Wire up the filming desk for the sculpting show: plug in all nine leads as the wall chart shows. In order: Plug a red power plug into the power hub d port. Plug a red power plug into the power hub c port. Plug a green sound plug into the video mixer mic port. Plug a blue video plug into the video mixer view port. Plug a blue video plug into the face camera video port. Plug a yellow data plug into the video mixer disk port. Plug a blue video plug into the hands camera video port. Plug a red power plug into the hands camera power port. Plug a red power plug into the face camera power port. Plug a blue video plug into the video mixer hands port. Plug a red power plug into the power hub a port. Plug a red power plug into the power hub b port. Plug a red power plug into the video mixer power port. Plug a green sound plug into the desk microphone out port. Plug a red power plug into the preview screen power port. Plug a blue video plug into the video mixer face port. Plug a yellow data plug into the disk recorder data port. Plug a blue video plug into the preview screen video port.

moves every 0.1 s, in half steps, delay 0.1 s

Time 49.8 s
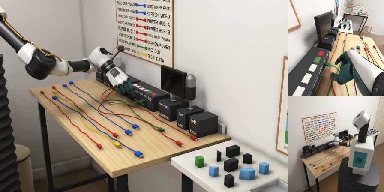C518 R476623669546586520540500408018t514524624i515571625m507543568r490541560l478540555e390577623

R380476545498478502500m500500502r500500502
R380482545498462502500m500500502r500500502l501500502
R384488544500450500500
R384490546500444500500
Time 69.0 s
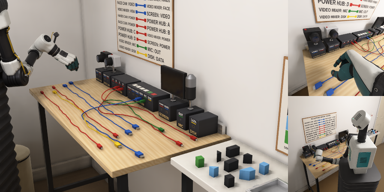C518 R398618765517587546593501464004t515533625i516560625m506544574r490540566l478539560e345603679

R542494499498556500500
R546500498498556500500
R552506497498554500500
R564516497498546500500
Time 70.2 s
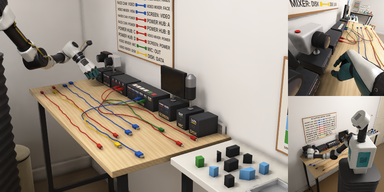C518 R430633765542588523549500413004t515533625i516560625m506544574r490540566l478539560e362589704

hold
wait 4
R498494498
hold
R497494496
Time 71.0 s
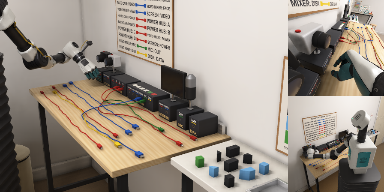C518 R430633765542588524549500413004t515533625i516560625m506544574r490540566l478539560e362589704

hold
R498496498
R496492499t500495500i499505500
R489466498500496500500t500490500i499510500
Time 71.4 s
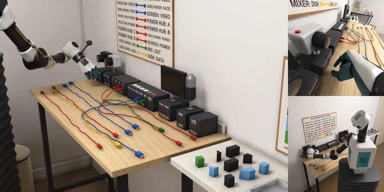C518 R430633765542588524549500413004t515533625i516561625m506544574r490540566l478539560e362589704

R479440496500488500500
R464434494500470500500
R452446492500452500500
R446460491500442500500
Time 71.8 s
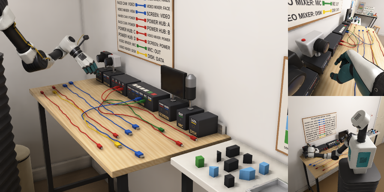C518 R426624765539588528558500419018t515524625i515570625m507544574r490540566l478539560e362593699

R445470489502440500500
R446480491502440500500
R444484493502440500500
R444490493500440500500
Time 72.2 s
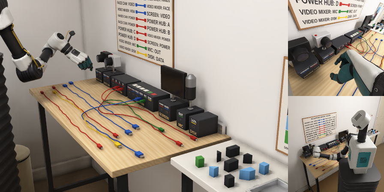C518 R414617763523587542587501451019t515523625i515570626m507544574r490540566l478539560e359600682

R444494493500440500500
R446498495502442500500
R446504495502440500500
R446510495502440500500
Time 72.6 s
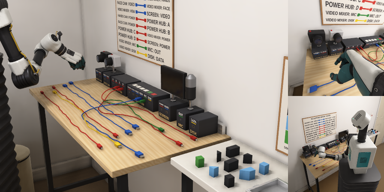C518 R402616762503587549600500492019t515523625i515570626m507544574r490540566l478539560e359602667

R446516495502440500500
R451528496500444500500
R457540497500452502500
R467550500500470502500
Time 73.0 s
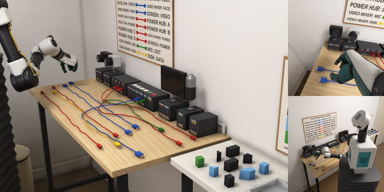C518 R390620761483587546594500535019t515523625i515570626m507544574r490540566l478539560e363601653

R480552499500488500500
R490534502
R496510501
hold
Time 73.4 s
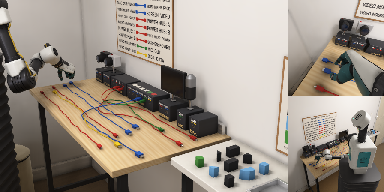C518 R385630761477587543588500548019t515523625i515570626m507544574r490540566l478539560e360601649

hold
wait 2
R498498502
R498500502
R498500502
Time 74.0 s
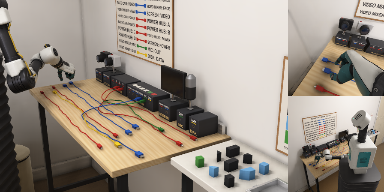C518 R385630761477587543588500548019t515523625i515570626m507544574r490540566l478539560e360601649

hold
hold
R489516518500498502500
R481534532
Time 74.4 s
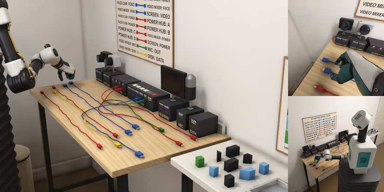C518 R385631761477587543588500548019t515523625i515570626m507544574r490540566l478539560e360601650

R481542532
R487538520
R493526509502498500500
R496512501
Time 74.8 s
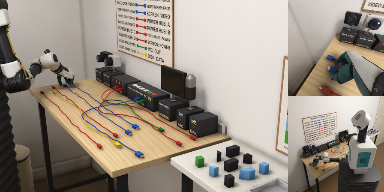C518 R382640767475587543587501549019t515523625i515570626m507544574r490540566l478539560e353604655

R500504498
hold
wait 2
Rt500507500i500495500
hold
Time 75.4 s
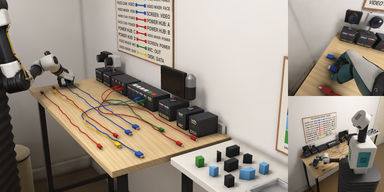C518 R382641767475586544587500549019t515523625i515570626m507544574r490540566l478539560e353604655

Rt499506500i500494500
Rt499505500i500494500
Rt499503499i500497499l501500499
Rt500508498i501493498m500500498r500500498l501500498
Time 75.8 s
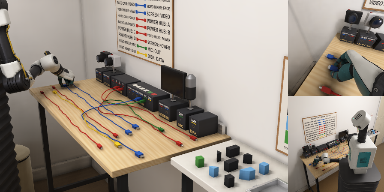C518 R382641767475586544587500549009t516530625i515564626m507544574r490540566l478539560e353604655

Rt500509497i501492497m500500497r500500497l501500497
Rt500507498i501494498m500500497r500500497
R498484500500502498500m500500497r500500497l500500497
R500460500500504498500i501494499m500500497r500500497
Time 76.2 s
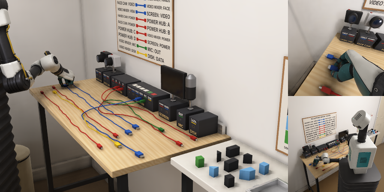C518 R382641767475586544587500549007t515532624i515563625m507544571r490540563l479539557e353604655

R506440499500516500500m500500497r500500497l500500498
R514428498500534500500
R518434497498546500500t501506498i501493498m500500497r500501498l500501498
R522446496498552500500t501508498i501491497m500500497r500501498
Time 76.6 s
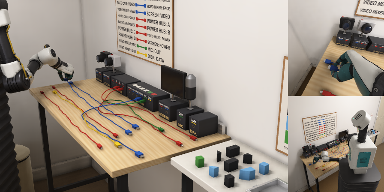C518 R384630766481586547593500538007t515532624i515563625m507544568r490540560l479539555e352604657

R524458496500556500500t501509498i501490497m500500497r500501498l501501498
R528468495500556498500t502511497i502489497m500500497r500501498l500501498
R530474495498556498500t502513496i502488496m500501498
R532480497498558500500t502514496i502487496m500501498r499501498l500501499
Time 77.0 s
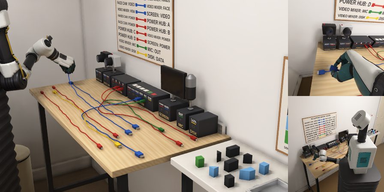C518 R392620765503587550600500494006t515532624i516562625m507544564r490541557l479541552e345605670

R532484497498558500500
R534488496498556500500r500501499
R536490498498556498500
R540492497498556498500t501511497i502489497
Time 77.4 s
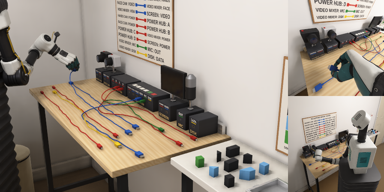C518 R399618764520587545591501459006t516532624i515562625m507545563r490542556l478542551e346603680

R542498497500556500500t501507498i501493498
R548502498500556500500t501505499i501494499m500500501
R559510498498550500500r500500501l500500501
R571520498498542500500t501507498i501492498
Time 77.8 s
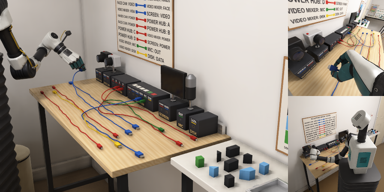C518 R409618763537587533566500425007t516532624i516563625m507545563r490543556l478542551e351598694

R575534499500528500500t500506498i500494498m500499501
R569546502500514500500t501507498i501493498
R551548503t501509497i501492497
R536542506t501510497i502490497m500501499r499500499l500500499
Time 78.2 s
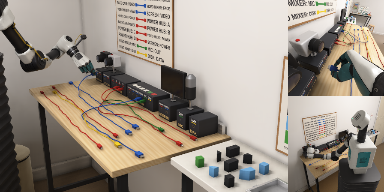C518 R425626763543588523548499412007t516532624i515562625m507544564r490542557l478542552e360591702

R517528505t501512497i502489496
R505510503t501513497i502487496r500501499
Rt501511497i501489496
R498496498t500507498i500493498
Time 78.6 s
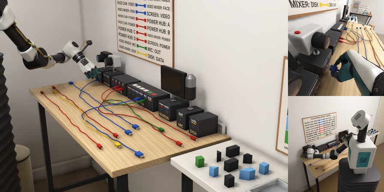C518 R430633765543588523548499412007t516532624i516562625m507545563r490543556l478542551e362589704

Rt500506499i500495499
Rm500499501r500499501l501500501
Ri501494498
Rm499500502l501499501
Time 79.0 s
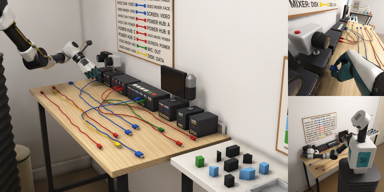C518 R430633765543588523548499413007t516532625i515563625m507545563r490543556l478542551e362589704

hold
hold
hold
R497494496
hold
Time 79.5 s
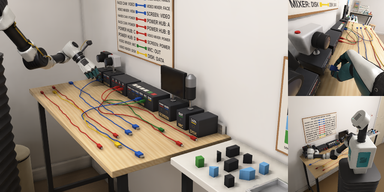C518 R430633765543588523549499413007t516532625i515563625m506545565r490542557l479541552e362589704

hold
hold
R504496501500498500500
R507498503498498502500
R507496503
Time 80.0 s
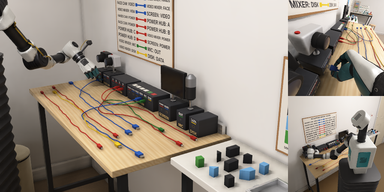C518 R430632765542588523549499413007t516532625i515563625m506545565r490542557l479541552e362589704

R504496501
R504496501
R502496502
R502496502
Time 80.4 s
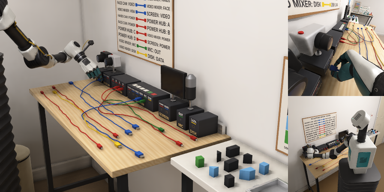C518 R432633765541588523549499413007t516532625i515563625m506545565r490542557l479541552e363588705

R502496502
R502496502
hold
Rt503507497i501492498
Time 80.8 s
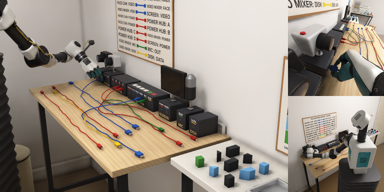C518 R433633766541588523549499413007t515532625i515563625m506545565r490542557l479541552e364587706

Rt503509497i501491498m500500499l500501500
Rt503510497i502490497m500500498r499501499l500501499
Rt502511497i502488497
Rt502513496i502487496
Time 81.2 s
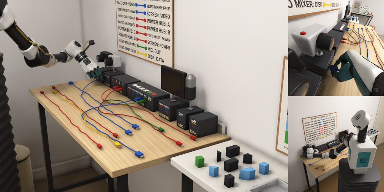C518 R433633766541588523549499413006t515532624i516563625m506545563r490543557l478542551e364587706

Ri502486496
R500496500t503516495i503483495
R503496504500506500500t504526490i505474489
R503496508500510500500t504529488i505472487
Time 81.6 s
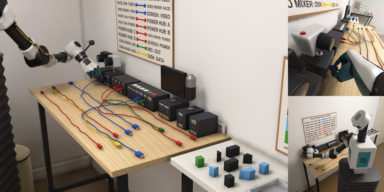C518 R433633766541588522548499412006t515533624i515562625m506545563r489543556l478542551e364586707

R506496511500510500500t505530488i506471487
R508498511502508500500
R510496508t506529487
R512496510
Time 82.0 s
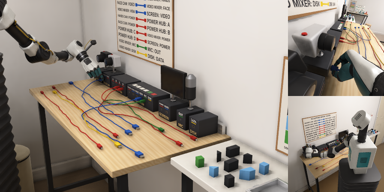C518 R434633767542588519543499410005t514534624i515562625m506545563r489543556l478542551e364583712

R516496509
R514498510
R512496508
Rt505528488i506470486r500500499
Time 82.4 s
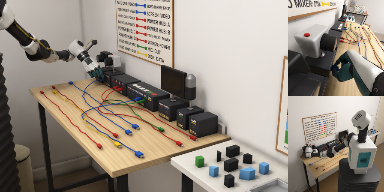C518 R435633768542589519542499409004t513535623i515563626m506545563r489543556l478542551e364581713

hold
hold
R502496502t505521492i504476491
R496496499t502507498i501491498
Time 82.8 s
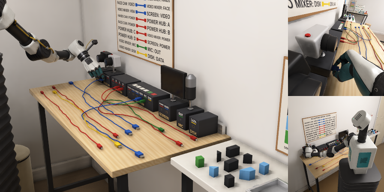C518 R435633768542589520542500409004t511535623i515563626m506545563r490543556l478542551e365581713

R496496499t500499500i500501500
R493494497t500497500i500503500
R480472489t500496500i500505500
R464452480500496500500t502492500i500505499m500500502r500499504l500498504
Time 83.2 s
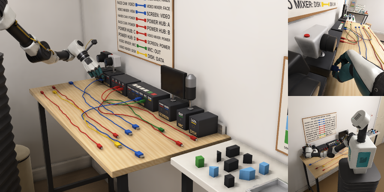C518 R434631767543588520543500410010t511532623i515567626m506545563r490543556l478542551e364584710

R454448471500484500500t503493501i500502500m500499507l500499503
R451458466500472500500m500499509r500498507l501498506
R449464464500464500500i500499500m500498505r500500504l501499504
R444468459500456498500t501500500m500499503r500501503l501499504
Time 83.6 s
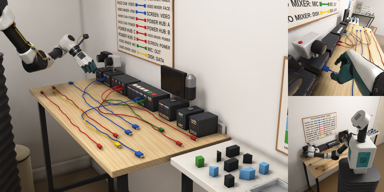C518 R425623762539588526555500417017t514525624i515570626m506543571r490541562l478539556e362592700

R440472456500448498500m500500502r500500502
R437478454500444500500
R438482456502442500500m500501502l500500501
R440486458502442500500r500499501
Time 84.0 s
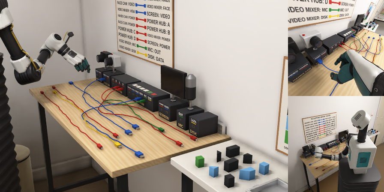C518 R412618754527588539583500443016t515525624i515569625m506543573r490541565l479539559e359601679

R442490459502444500500
R445496461502444500500
R445500463502444500500r500500501
R445502463502444500500
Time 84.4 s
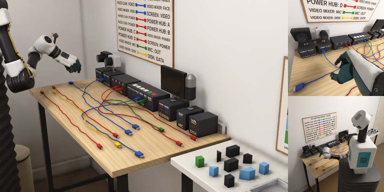C518 R398617744506587548599500487016t515525624i515569625m506543574r490540566l478539560e358602649

R445506465500444500500
R448514466500444500500
R448522468502444500500
R450530470502448500500
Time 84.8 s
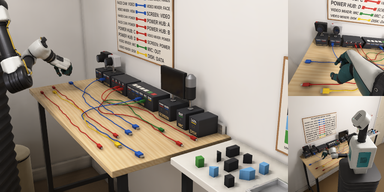C518 R386620736487587547596499529016t515525624i515569625m506543574r490540566l478539560e365592627

R457540475500456502500
R471548485500474502500
R483548493
R491532497500498500500
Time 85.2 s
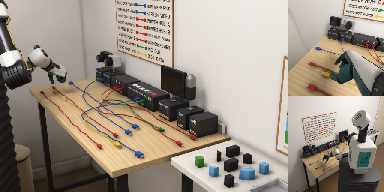C518 R379629732477587544588499548016t515525624i515569625m506543574r490540566l478539560e364588618

R496510501
hold
hold
hold
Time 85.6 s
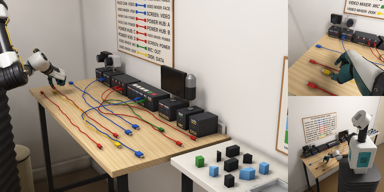C518 R379631732476587544588499548016t515525624i515569625m506543574r490540566l478539560e363588618

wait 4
R499500504
R499500506
R497500505
hold
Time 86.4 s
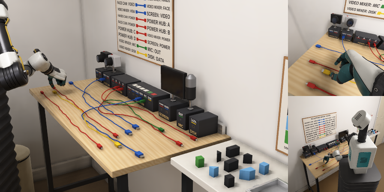C518 R379631732476587544588500548016t515525624i515569625m506543574r490540566l478539560e363588619

hold
R484514515
R470532525
R470538525
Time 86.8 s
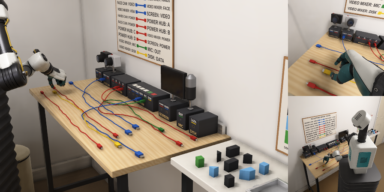C518 R377633734476587544588500548016t515525624i515569625m506543574r490540566l478539560e354593622

R478536516
R489526508
R498514502
hold
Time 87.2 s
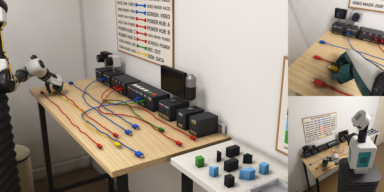C518 R373640736477587544588499548016t515525624i515569625m506543574r490540566l478539560e347596624

hold
R496498503
Ri500499500
hold
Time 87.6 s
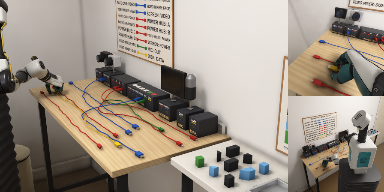C518 R374641736476587544588499548016t515525624i515569625m506543574r490540566l478539560e347596624

Rt500505500i500494500
Rt500502500i500498500
Rt501507499i501493499m500500499r500500498l500500499
Rt501512497i502489497m500500497r500500497l501500497
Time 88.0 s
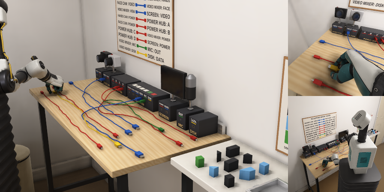C518 R374641736476587544588500548012t515528624i515566625m506543574r490540566l478539560e347596625

Rt500503500i500496500m500500501r500500501l501500500
Rt499497501i499502501r500500502
Rt500502500i500496499m500500501r500500501l500500501
Rt501509497i501490496m500500497r500500497l500500498
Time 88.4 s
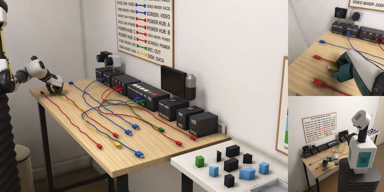C518 R374641736476587544588499548007t515531624i516562625m506543574r490540566l479539559e347596625

R500494500t501514496i502486496
R502474500i502488496m500500497r500500497l501500497
R510452498500506500500m500500497r500500497
R530434495500522500500i502489496m500500497l501501498
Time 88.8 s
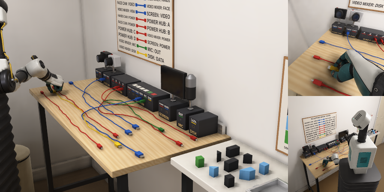C518 R374639736476587544588500548004t515533624i516560625m506543571r490540563l479539557e348596624

R551428489500538500500m500500497r500500497l500501498
R567438486498546500500
R573454485498548500500m500500497r500501497l500500498
R567466488500542500500
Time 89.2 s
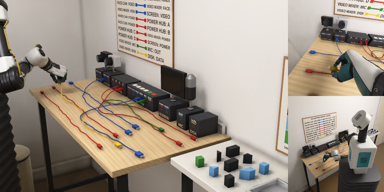C518 R384625734487587548596500526004t515533624i516559625m507543567r490540560l479540554e359593624

R557476490500536498500m500500497r500501498l500501498
R532488495498522498500
hold
R498498500m500501499r499501499l500501499
